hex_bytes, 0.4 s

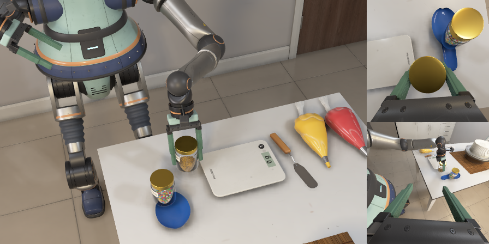R -401 870 1188, 83 55 -11, -12 -2 -99, 80. L -30 1110 1001, 7 94 -34, -98 0 -21, 65. Camera 1182, -3 69 72, 100 4 0

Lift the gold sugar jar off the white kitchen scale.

80080080080080080000077783B9507F77FE8224DD
